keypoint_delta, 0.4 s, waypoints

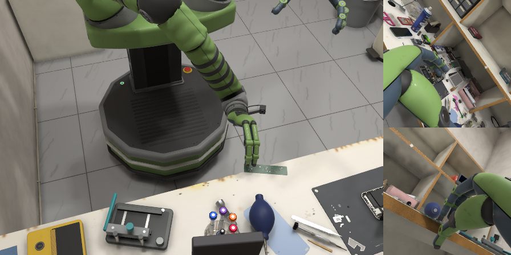R 151 800 534, 2 42 -91, 4 -91 -42, 38, tips 15 14 146, 23 67 144, 6 67 143. L 254 472 696, -27 29 -92, -96 -14 24, 118, tips 15 27 141, 23 -110 144, 6 -110 144. Camera 800, 0 78 63, 100 0 0

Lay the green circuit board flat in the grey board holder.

R513513501480460478474485501t500509500i500492500m500492500 L500500500500500500500500500
